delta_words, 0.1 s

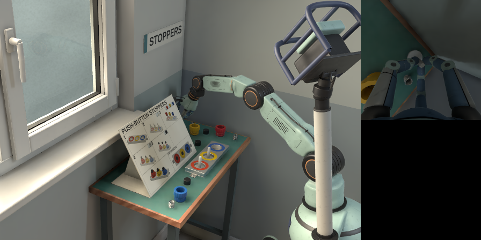R 51 941 1941, -36 88 31, 23 -24 95, 10, tips 0 -13 146, 12 7 146, -10 6 146. Base. Camera 997, 2 44 90, 100 -5 0

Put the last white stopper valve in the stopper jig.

R up 8 close 10t500507497i490495495m510494494 B500500500
